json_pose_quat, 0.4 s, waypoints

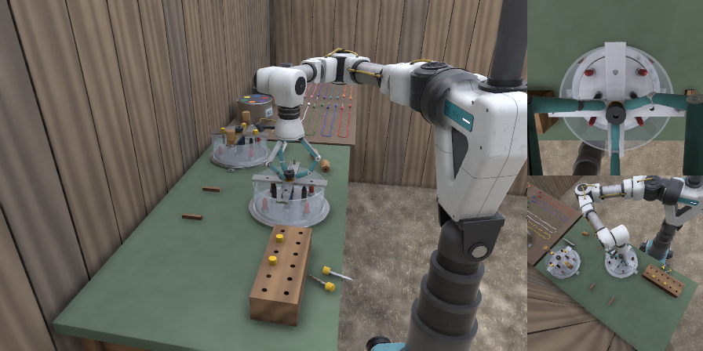R 396 -263 89, 0 1 -100, -71 -71 0, 37, tips 0 -25 168, 21 12 168, -21 12 168. Base. Camera 489 738 625, -2 -89 -45, -100 3 -2
{"arm": {"position": [0.396, -0.263, 0.089], "rotation": [0.004, -0.924, 0.381, 0.004], "gripper": 0.037, "thumb": [0.000, -0.025, 0.168], "index": [0.021, 0.012, 0.168], "middle": [-0.021, 0.012, 0.168]}, "base": [0.000, 0.000, 0.000]}

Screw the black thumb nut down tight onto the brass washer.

{"arm": {"position": [0.395, -0.263, 0.089], "rotation": [0.006, -0.996, -0.093, 0.000], "gripper": 0.036, "thumb": [0.000, -0.024, 0.167]}, "base": [0.000, -0.001, 0.001]}
